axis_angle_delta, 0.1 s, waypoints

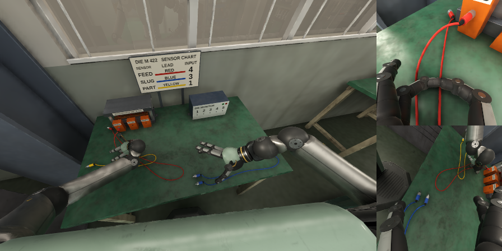R 330 -122 180, 7 72 -69, 74 43 52, 126, tips 0 -76 145, 23 99 132, 0 74 147, -23 102 130. L 575 361 5, 44 62 -65, 74 -66 -13, 0, tips 0 9 128, 23 -78 145, 0 -3 130, -23 -101 130. Base. Camera 128 -9 719, 63 -6 -77, -9 -100 0

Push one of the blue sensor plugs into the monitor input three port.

right position: -0.4 0.5 -0.3; rotation: 0.09 0.76 -0.65 6.1; thumb: 0.0 0.0 0.0; index: 0.0 0.3 -0.3; ring: 0.0 0.1 -0.1
left position: -0.1 0.1 -0.6; rotation: -0.33 -0.62 -0.71 0.7; thumb: 0.0 -1.8 -1.4; index: 0.0 0.0 0.0; middle: 0.0 2.8 -2.6; ring: 0.0 0.6 0.5
base: 0.1 0.0 0.0
